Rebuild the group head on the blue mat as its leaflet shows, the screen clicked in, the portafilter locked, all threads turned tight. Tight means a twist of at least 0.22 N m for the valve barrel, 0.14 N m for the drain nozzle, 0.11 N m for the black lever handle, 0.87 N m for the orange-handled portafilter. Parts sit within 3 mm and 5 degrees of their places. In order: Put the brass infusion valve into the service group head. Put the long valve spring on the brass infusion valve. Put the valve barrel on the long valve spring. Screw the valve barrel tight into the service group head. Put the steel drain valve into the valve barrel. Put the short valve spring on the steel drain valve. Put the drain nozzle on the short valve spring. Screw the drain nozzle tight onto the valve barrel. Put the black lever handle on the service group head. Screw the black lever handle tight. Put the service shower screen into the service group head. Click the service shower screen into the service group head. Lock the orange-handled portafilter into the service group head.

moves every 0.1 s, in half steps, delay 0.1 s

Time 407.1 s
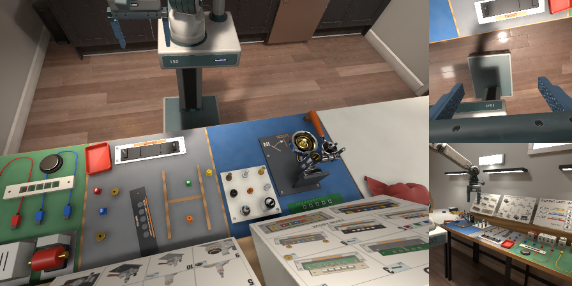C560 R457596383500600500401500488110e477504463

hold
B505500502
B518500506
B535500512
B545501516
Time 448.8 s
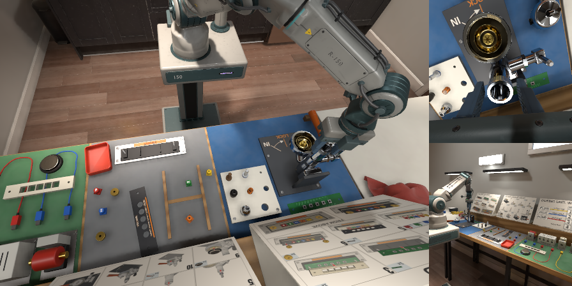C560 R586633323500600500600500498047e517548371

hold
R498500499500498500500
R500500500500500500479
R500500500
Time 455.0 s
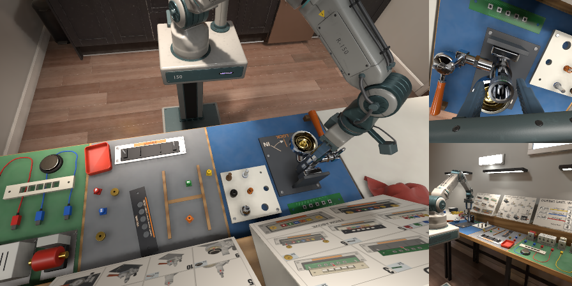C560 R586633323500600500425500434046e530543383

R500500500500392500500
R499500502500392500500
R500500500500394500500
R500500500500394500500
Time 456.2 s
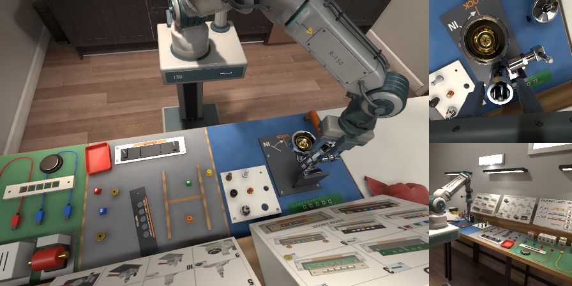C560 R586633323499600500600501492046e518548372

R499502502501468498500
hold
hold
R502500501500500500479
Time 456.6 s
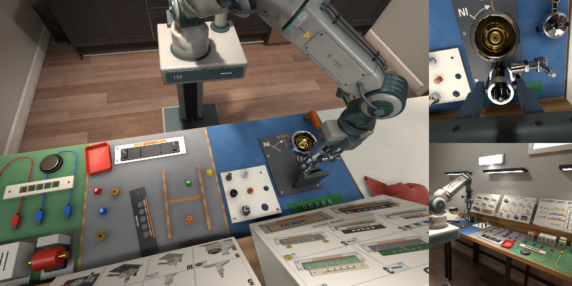C560 R586633323500600501599500513046e516549370

hold
hold
hold
R500500500500502500500
R500500500500532500500
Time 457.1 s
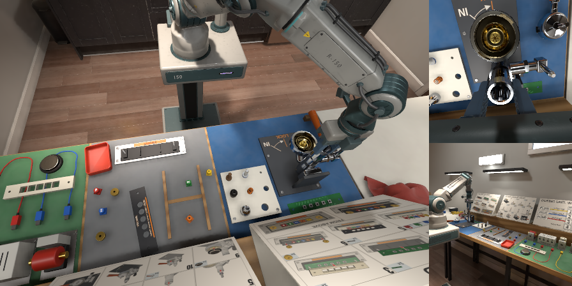C560 R586633323500600500599500513034e516549370

R500500500500572500500
R500500500500598500500
R500500500499606502500
R500500500499606502500
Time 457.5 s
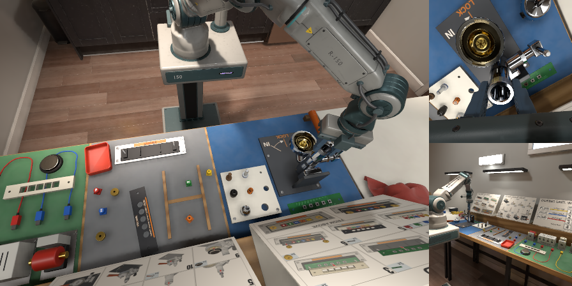C560 R586633323500600501592500461034e518547372

R500500500499606502500
R500500500499606502500
R500498500499606502500
R500498500499606502500
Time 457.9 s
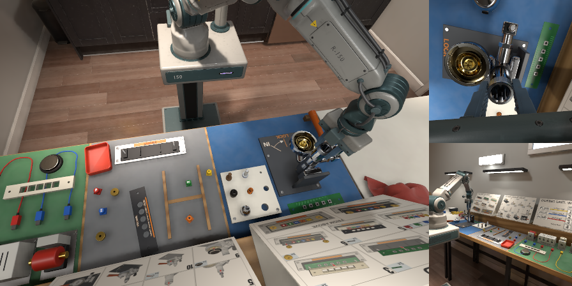C560 R586633323500600500538500407034e522545376

R500498500500606500500
R499498502500604500500
R499498502500604500500
R499498502502606501500
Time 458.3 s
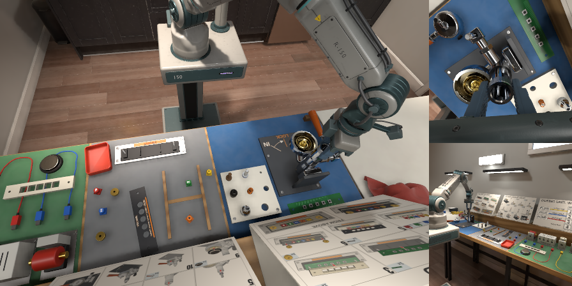C560 R586633323500600500463500407034e526544380

R499498502502606501500
R499498502500606500500
R499498502500606500500
R499498502502606501500
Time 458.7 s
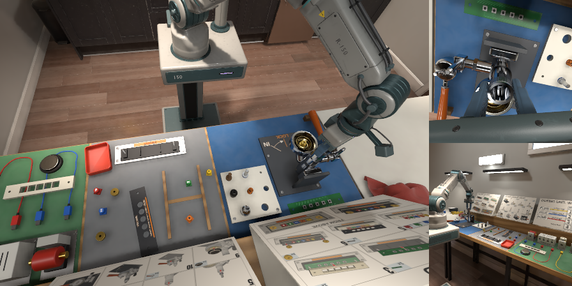C560 R586634323500600500409500460034e530543384

R499498502502606501500
R499498502500606500500
R500498500500606500500
R500498500502606501500
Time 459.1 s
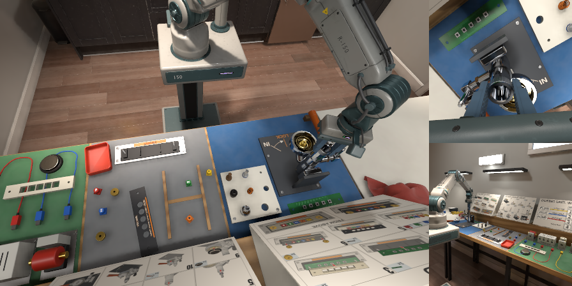C560 R586634323501600500406500535034e535543388

R500498500502604501500
R500498500499604502500
R500498500500606503500
R500498500502606501500
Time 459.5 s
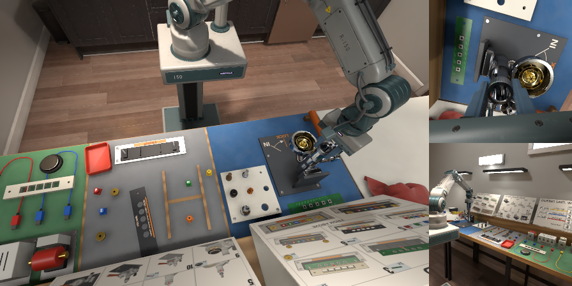C560 R586634323500600500457500590034e539544391

R500498500500606500500
R500498500500588500500
R500496500502566501500
R499496502502554501500
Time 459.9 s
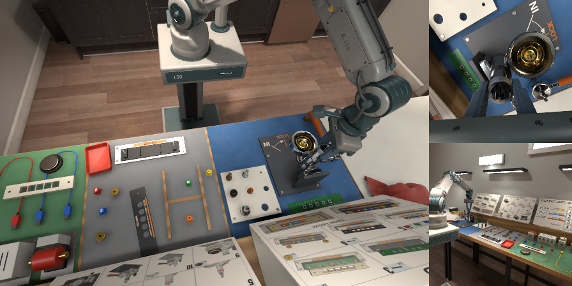C560 R586634323501600500524500597034e543545394

R499498502502550501490
R499498502500548500500
R499498502500548500500
R499498502502536501500
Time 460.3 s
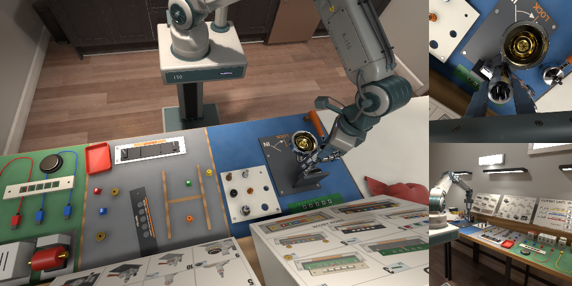C560 R586634323500600500556500583033e545546396

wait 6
R499498502
hold
hold
R499496502500504500512
hold
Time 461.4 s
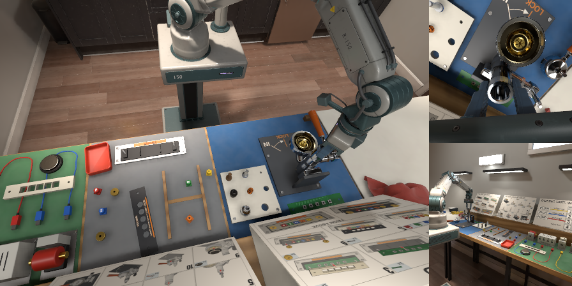C560 R586633323500600500564500577033e546547396

hold
hold
R500496500500496500500
R499480502500484500500
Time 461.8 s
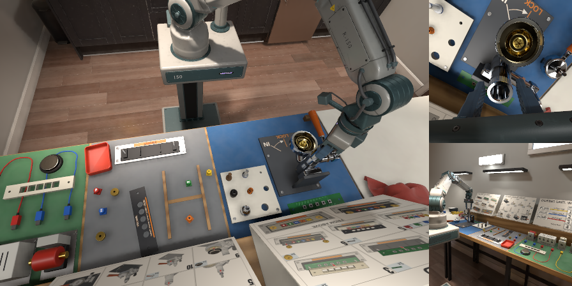C560 R586633323500600500565500576045e546546396

R494466501500468500500
R481458498500450500500
R464464496500438500495
R441480496501434498500
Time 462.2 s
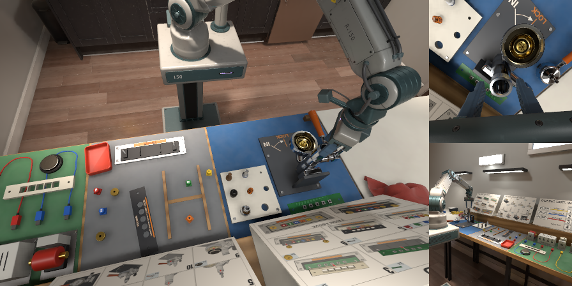C560 R585627323500600500547500588045e543543397

R424496498501432498497
R417502497500432500500
R420504497500430500496
R423508496500430500500
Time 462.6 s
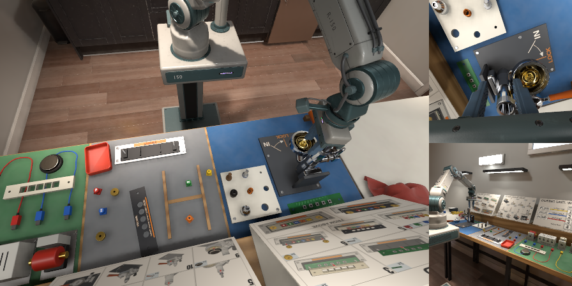C560 R570625322500600500499500600037e533535396

R426514496500430500497
R433522497500432500500
R440530497500432500500
R446540497500430500500
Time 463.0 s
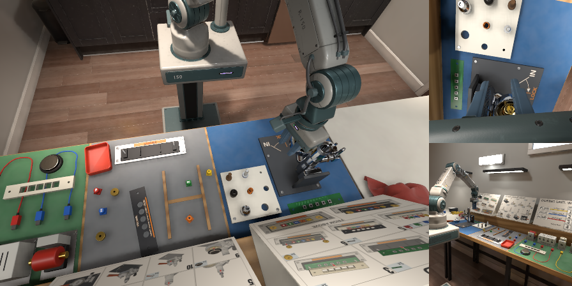C560 R555628321500600500451500587030e523530394

R453550498500430500500
R460560498500430500500
R466566498500432500500
R470572499500432500500
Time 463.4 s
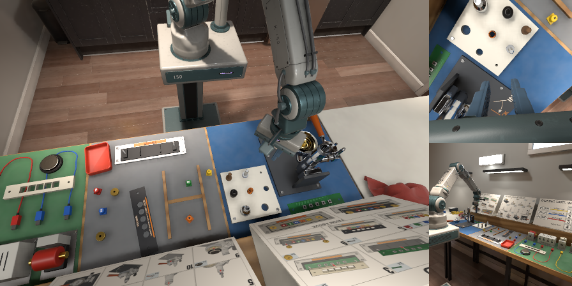C560 R545638321500600500414501552030e517530389

R472574500500432500500
R474572500500434500500
R477562499500442500500
R483546499500456500500
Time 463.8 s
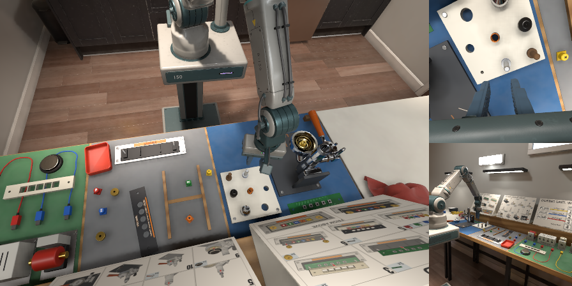C560 R539654321500600500400500505030e513535380

R488530498500472500500
R494514501
hold
R500500500500500500500
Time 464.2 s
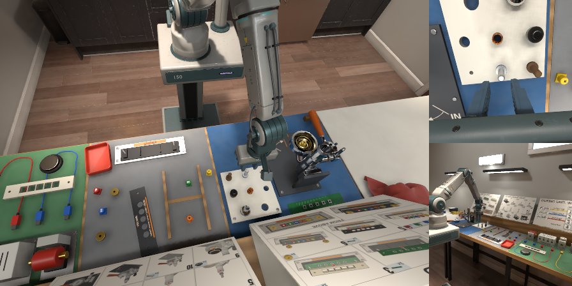C560 R536661320500600500402500482030e511539376

hold
hold
hold
R500512497
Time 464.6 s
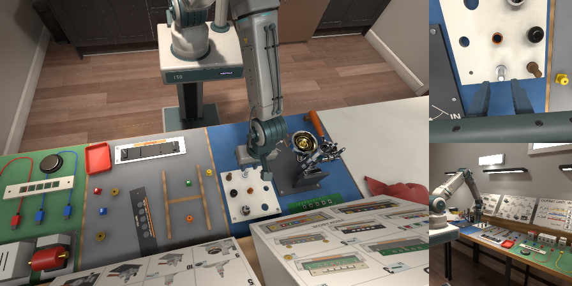C560 R536661320500600500402500482030e511539376

R499526494
R499532494
R498528496499500502500
R500516497
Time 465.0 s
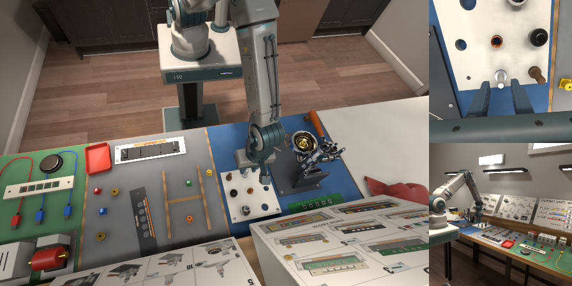C560 R536666319500600501402500482030e511542374

hold
hold
R498500499500500500477
hold
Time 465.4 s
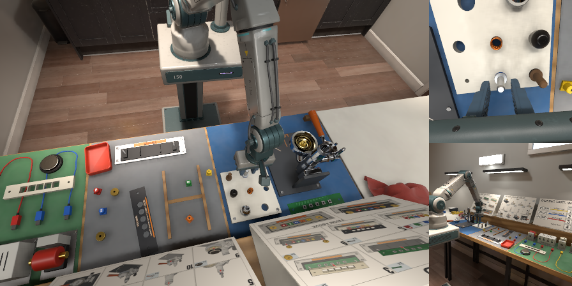C560 R536667319500600500402500482025e512543373

R500500500
hold
R499500502500500500495
hold
R500500500
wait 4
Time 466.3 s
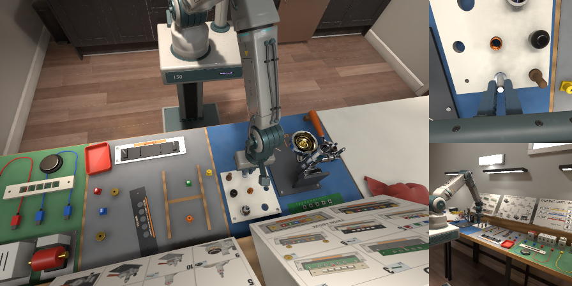C560 R536667319500600500402500482011e512543373

hold
R500502500
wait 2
R500480500
R501456498
R506436499
R512428502
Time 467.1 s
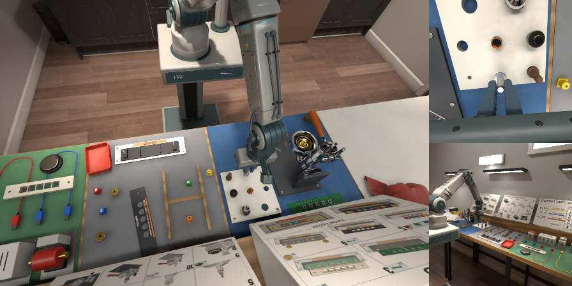C560 R536661319500600500402500482011e511541375

R522414502
R529402503
R533396504
R536396504
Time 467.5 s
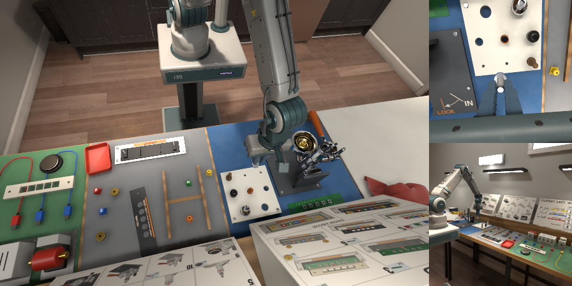C560 R541643319500600500402500482011e510532382

R540398502
R547402502
R563418505
R582436508
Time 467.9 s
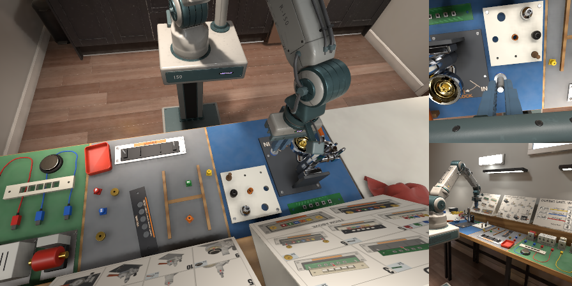C560 R550622320500600500402500482011e511527390

R597464507500498500500
R606486507
R606500507500498497500
R599504506500498497500
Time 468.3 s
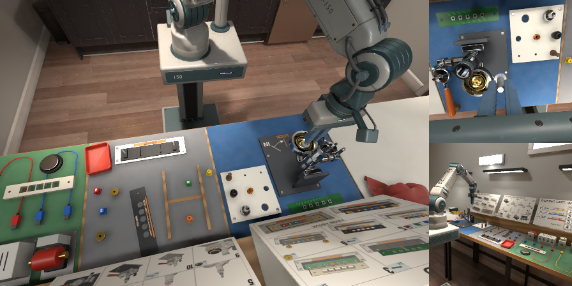C560 R571615322499600500402499481011e519530390

R577506507
R553504505
R526502503
hold
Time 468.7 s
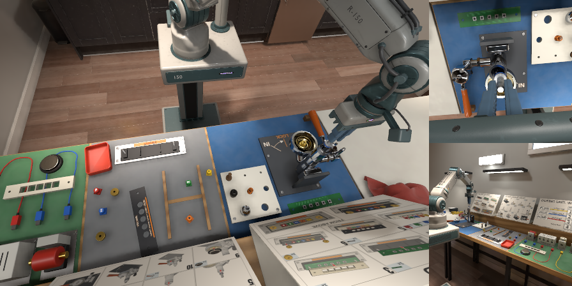C560 R586616323500600500402500480011e528537388

R500500500
hold
hold
R498504499
R498508499
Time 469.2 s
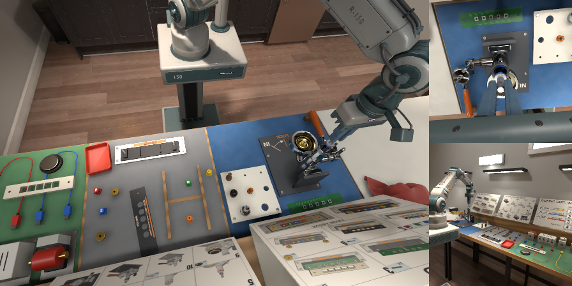C560 R586616323501600500402501480011e529538388

R498512499
R500512500
R500512500
R501510498500500503500
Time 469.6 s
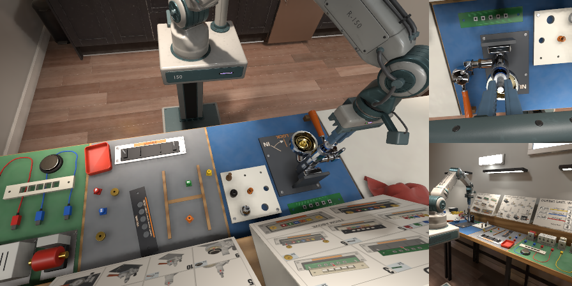C560 R586618323501600500402501480011e529539387

R500510497
R500512500
R499512502
R499510502
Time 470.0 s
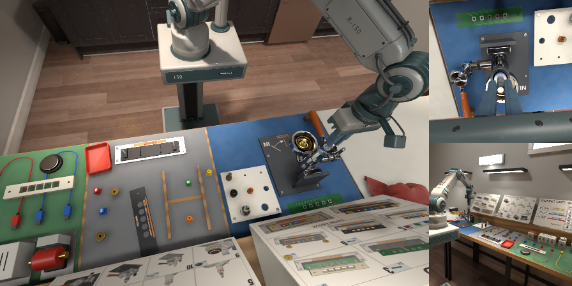C560 R586621323499600500402499480011e530540386

R500510500
R498512499
R498512499
R500510500
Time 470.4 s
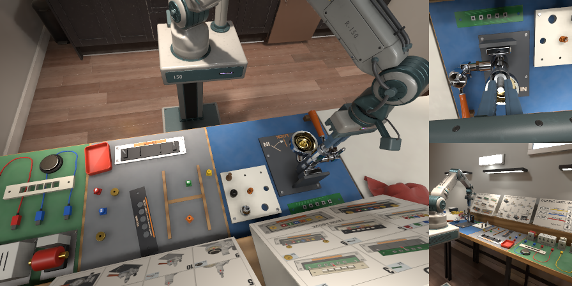C560 R586623323499600500402499480011e530540386

R500510500
R500512500
R500512500
R498512499
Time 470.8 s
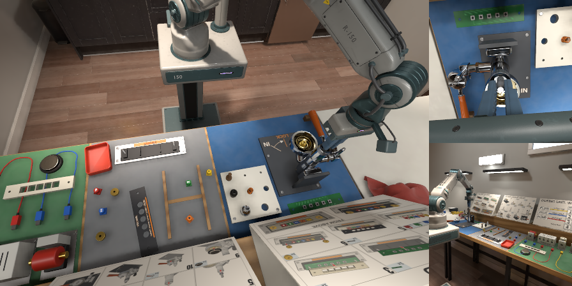C560 R586626323499600500402499480011e530541386

R498510499
R498510499
hold
R500504500
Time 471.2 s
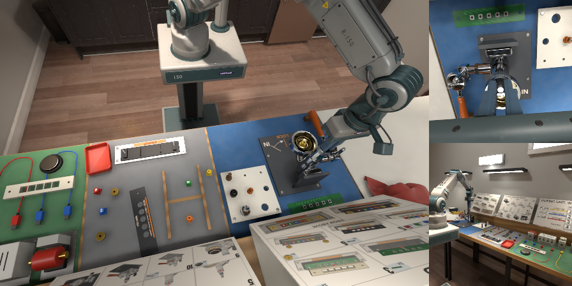C560 R586628323500600500402500480011e531542385

hold
hold
R500500500
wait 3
R500500500500500500512
hold
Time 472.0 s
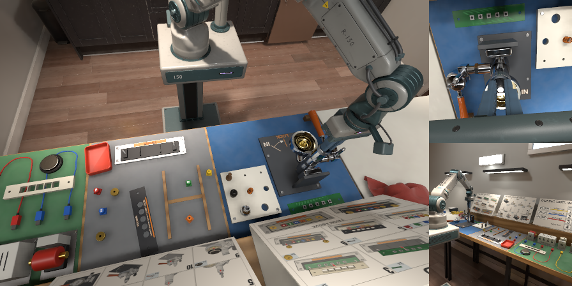C560 R586628323499600500402499480011e531542385

hold
hold
R498494499500500500512
R496476499
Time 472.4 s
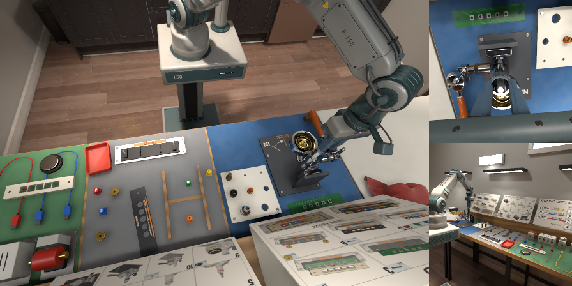C560 R586628323499600500402499480034e531542385

R485464496
R456470484
R428488472
R408498464
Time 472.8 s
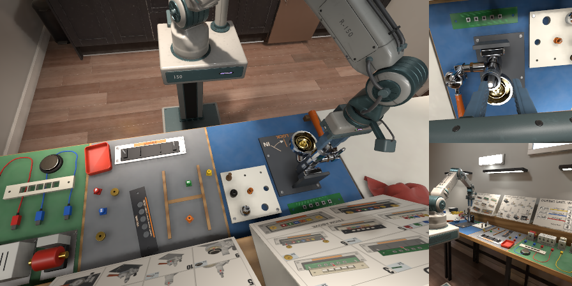C560 R580622320499600500402499480035e528539386

R404504463
R403512464
R407528465
R417548468
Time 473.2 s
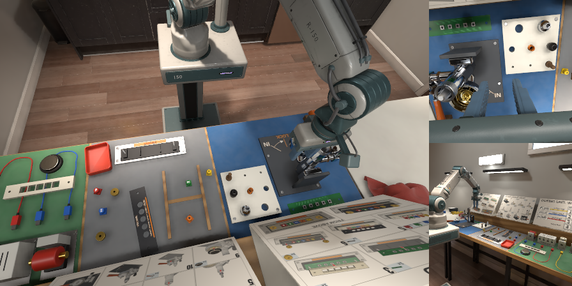C560 R560624312500600500402500480035e518535383

R430568471
R447586480
R460596485
R469598487498500499500
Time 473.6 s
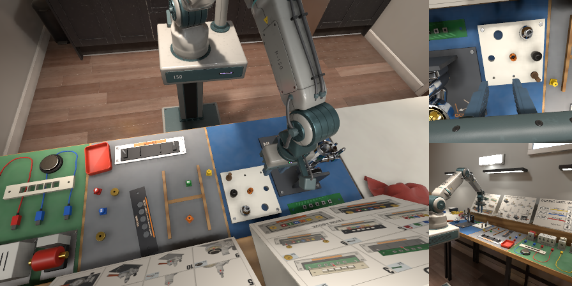C560 R547639307499600500402500480035e513538378

R472598490
R475596490
R478586492
R484564494
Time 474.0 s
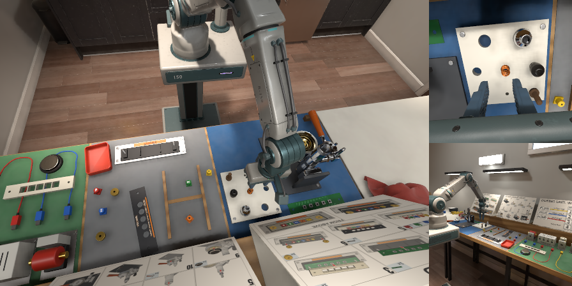C560 R541660305500600500402500480035e512547370

R488540495
R494518498
hold
hold
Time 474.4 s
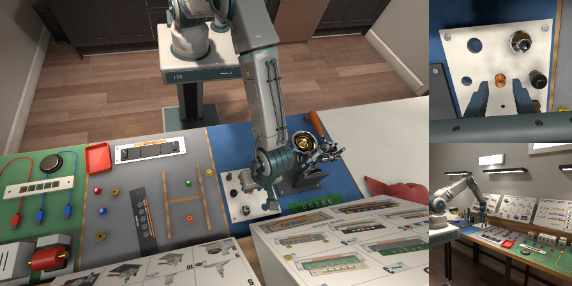C560 R539668304500600500402500480035e512552367

hold
R500512500
R502522501
R500528503
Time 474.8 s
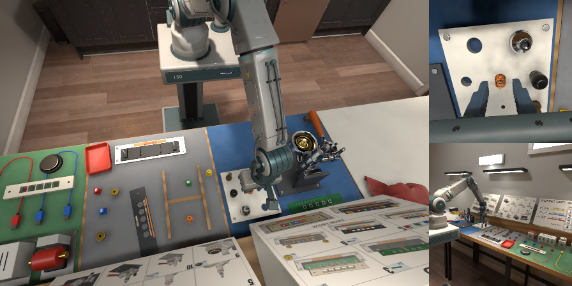C560 R539669304500600500402500480035e513553366

R499524502
R499514502
hold
hold
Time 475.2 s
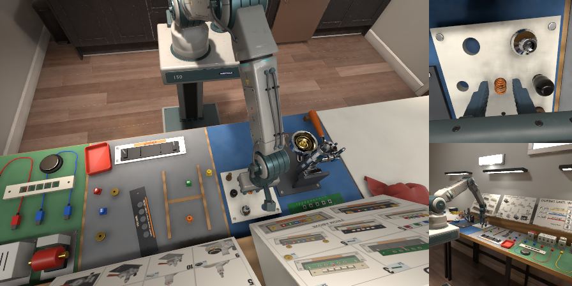C560 R539673304500600500402500480035e513555365

R500500500500498500478
hold
hold
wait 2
R500500500501502498495
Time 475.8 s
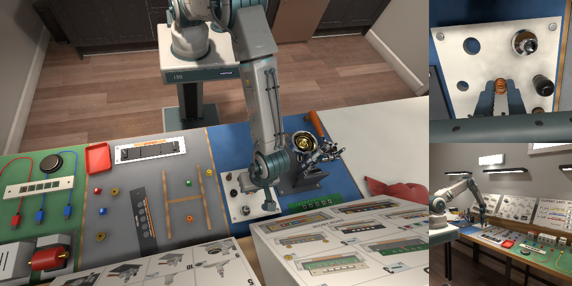C560 R539673304500600500402500479017e513555365

hold
R500500500500500500500
hold
R500496500
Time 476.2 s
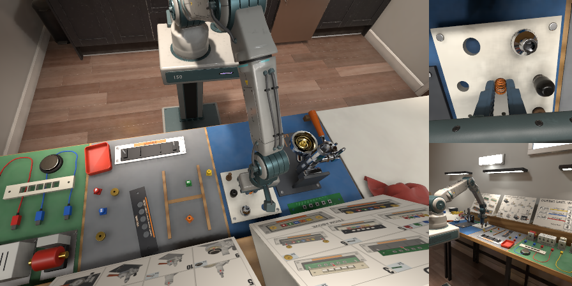C560 R539673304500600500402500480017e513556365

R500480500
R500460500
R503444503
R509436505
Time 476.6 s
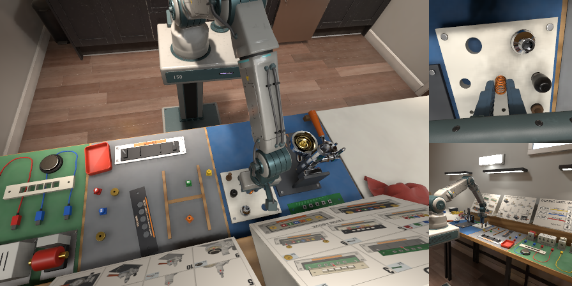C560 R539669304500600500402500480017e513553366

R518422507
R524410509
R528404510
R530402511
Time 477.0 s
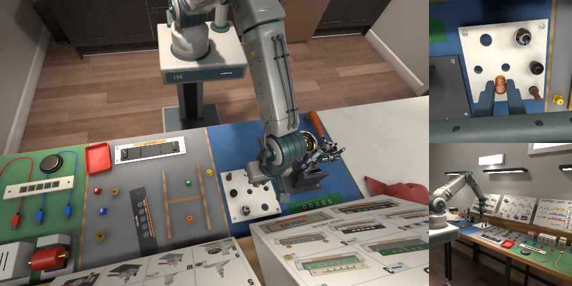C560 R542653306500600500402500480017e512544372

R530402511
R528404513
R537408515
R547416518
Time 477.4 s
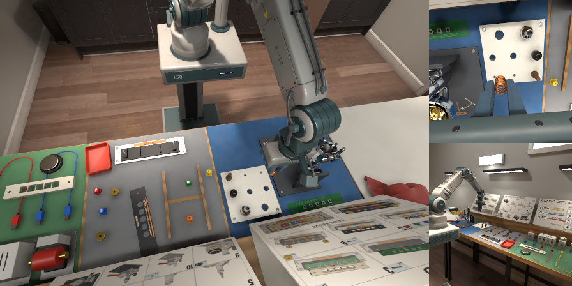C560 R549632308500600500402500480017e512536380

R565432525
R580452532
R590476535
R593494535
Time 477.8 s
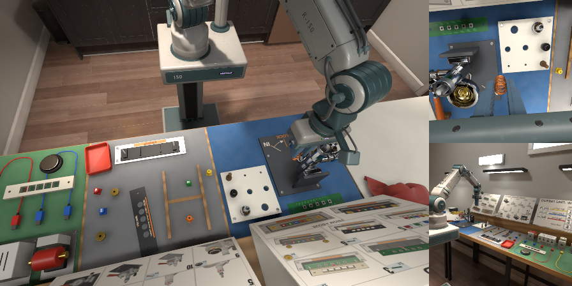C560 R562618313500600500402500480017e517533385

R590504535
R584506533500500500500
R567506526
R544504518
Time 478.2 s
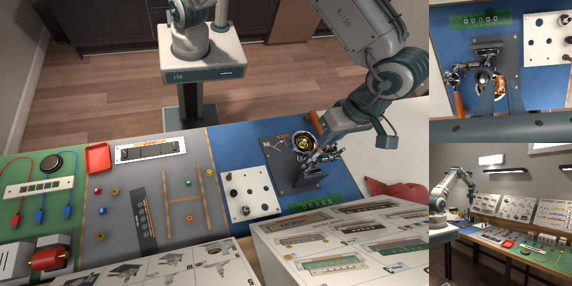C560 R580617321500600500402500480017e526537387

R522502508500500500500
R506500502
hold
hold
